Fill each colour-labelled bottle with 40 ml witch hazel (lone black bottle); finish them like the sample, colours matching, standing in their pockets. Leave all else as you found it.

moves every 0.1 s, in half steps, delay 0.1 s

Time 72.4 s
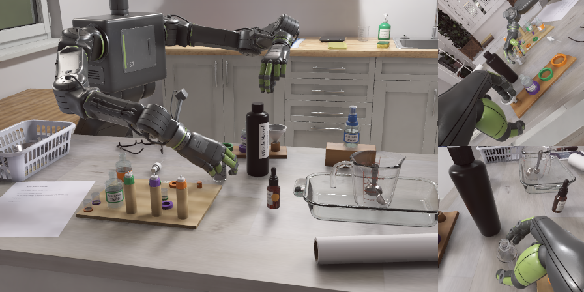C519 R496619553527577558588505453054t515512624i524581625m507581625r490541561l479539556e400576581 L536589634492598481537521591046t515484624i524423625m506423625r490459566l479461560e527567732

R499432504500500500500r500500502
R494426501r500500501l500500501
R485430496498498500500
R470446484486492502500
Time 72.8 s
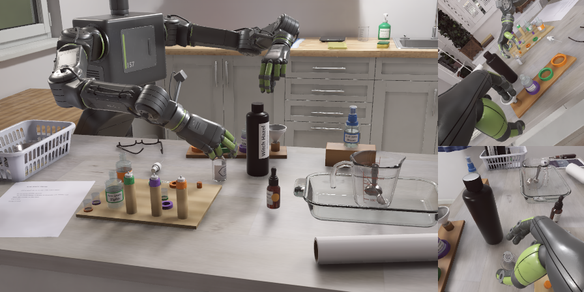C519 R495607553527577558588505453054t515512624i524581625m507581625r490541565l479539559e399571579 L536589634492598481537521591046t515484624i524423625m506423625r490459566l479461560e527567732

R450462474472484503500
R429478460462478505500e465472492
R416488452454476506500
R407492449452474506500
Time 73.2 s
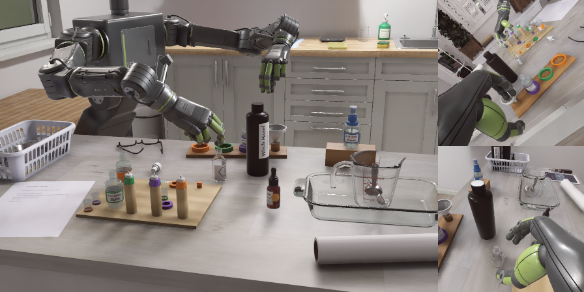C519 R485599546519587546593499462054t515512624i524581625m507581625r490540566l479539559e393565578 L536589634492598481537521591046t515484624i524423625m506423625r490459566l479461560e527567732

R405494449452472506500
R405496449453472508500
R407496449453472508500
R405496449452472506500
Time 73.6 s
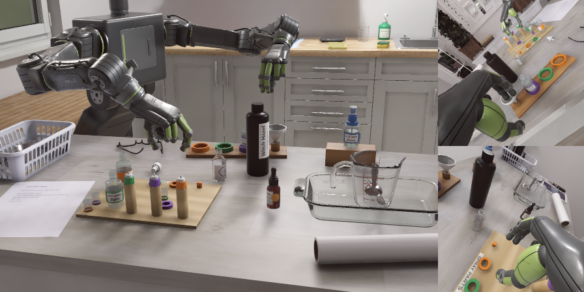C519 R463598533509599514598494483054t515512624i524581625m507581625r490540566l479539559e380562577 L536589634492598481537521591046t515484624i524423625m506423625r490459566l479461560e527567732

R407498451454474506500
R412498454456476505500e443492511
R420498459460478505500e447488513
R444498471470484504500
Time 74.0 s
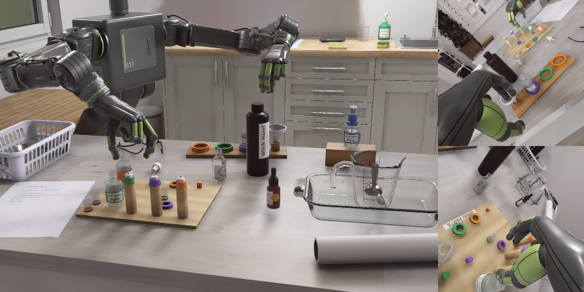C519 R443598521504598481600496504054t515512624i524581625m507581625r490540566l479539559e366561579 L536589634492598481537521591046t515484624i524423625m506423625r490459566l479461560e527567732

R468498484482490502500
R485498494
R496496500498498500500
hold
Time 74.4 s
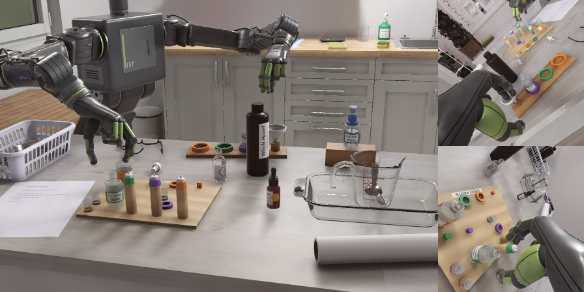C519 R434598515505594467599500513054t515512624i524581625m507581625r490540566l479539559e360560581 L536589634492598481537521591046t515484624i524423625m506423625r490459566l479461560e527567732

hold
hold
hold
Rt500510500i499495500m500490500
R500500502
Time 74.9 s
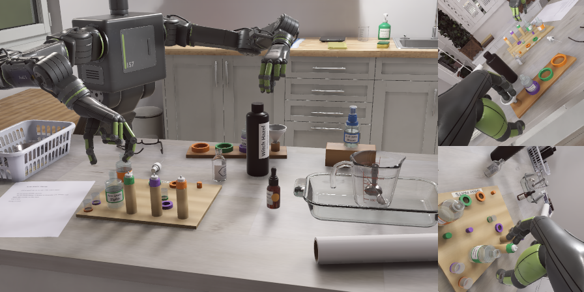C519 R434598515505594466599500513054t515512624i524581625m507581625r490540566l479539559e360560581 L536589634492598481537521591046t515484624i524423625m506423625r490459566l479461560e527567732

R500506502t500505500i500495500m500495500
R502514502498500500500t500504500i500495500m500497500
R502524502i500495500
R502532504496500500500t500504499i500498499m500497499
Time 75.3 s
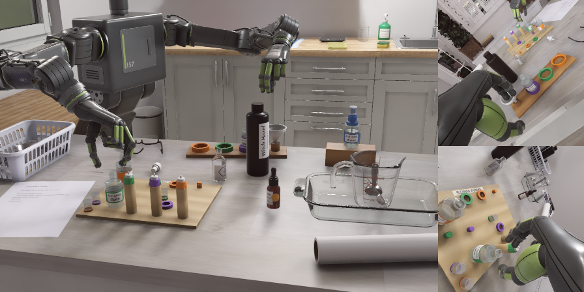C519 R435601515505594466599500513037t515521625i524574625m507572625r490540566l479539559e360560581 L536589634492598481537521591046t515484624i524423625m506423625r490459566l479461560e527567732

R500528502t500500499i500499500m499500500
R500518502t499500500i500499500
Rt500499501m500501501
R500498504
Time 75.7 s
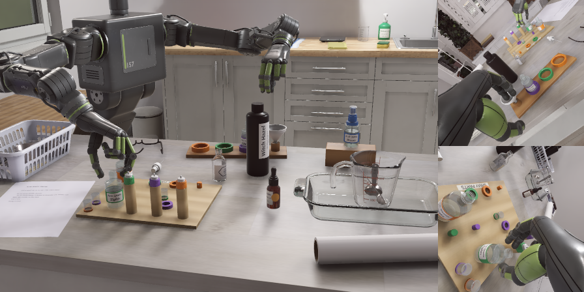C519 R435606515504593464599501513034t515522624i524572625m506571625r490540566l479539559e360562581 L536589634492598481537521591046t515484624i524423625m506423625r490459566l479461560e527567732

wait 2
Rt500507500i500496500m500494500
hold
R498496502500498500500t500507499i500495500m500494499
Rt500506499i500495500m500494499
